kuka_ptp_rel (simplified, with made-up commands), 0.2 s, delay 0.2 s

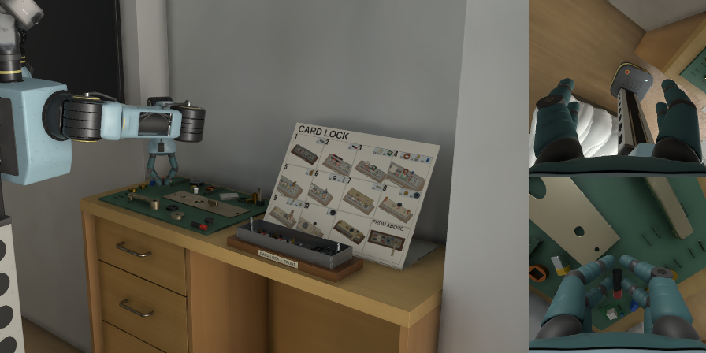R joints 80 25 -86 85 -97 94 109, 492 -90 52, -7 -6 -100, -66 75 0, 5, tips 19 -11 132, 19 10 131, -19 12 131, -19 -13 132. L joints 129 86 -94 134 -63 112 -14, 299 302 256, 0 0 -100, 39 -92 0, 112, tips 19 66 131, 19 -66 131, -19 -66 131, -19 66 131. Torso joints 647. Base. Camera -967 -1399 613, 81 52 -27, 54 -84 0

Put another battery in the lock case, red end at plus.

R: PTP_REL {A1 0.58, A2 1.26, A3 0.24, A4 1.90, A5 -0.03, A6 0.46, A7 0.62}
R: SET_middle({middle_x 0.0, middle_y -1.4, middle_z -0.4})
R: SET_ring({ring_x 0.0, ring_y 1.4, ring_z -0.3})
